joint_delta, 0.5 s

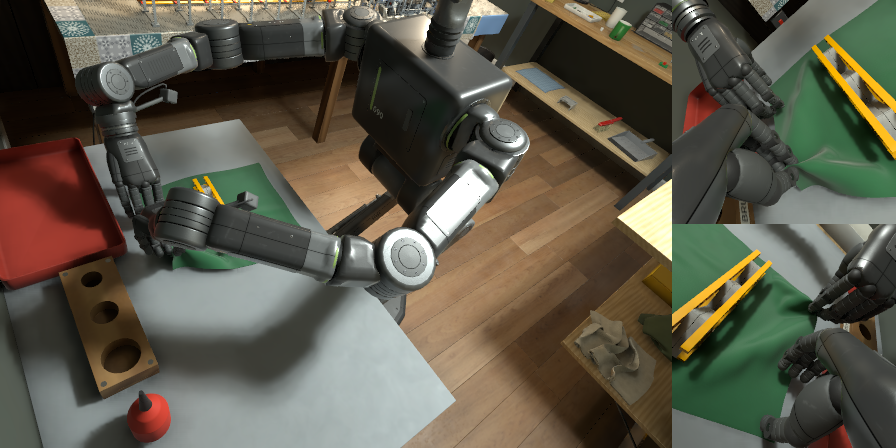R joints 83 25 -70 58 105 -77 -64, 601 -102 27, 0 0 -100, -3 100 0, 52, tips 15 13 124, 21 80 125, 4 80 125, -13 81 122, -28 83 109. L joints 84 20 -69 61 99 -74 -52, 600 45 48, 0 0 -100, -5 100 0, 0, tips 16 -39 123, 21 -52 126, 4 -48 126, -12 -47 122, -28 -49 110. Torso joints 203. Base. Camera 729 494 672, -52 -44 -73, -80 55 24

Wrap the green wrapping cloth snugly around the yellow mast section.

R490494501490497503485499t500500500i499500500m500499500r500500500l500500500 L500500500500500500500501t500485495i499511496m501507496r500500500l500500500 B500500500
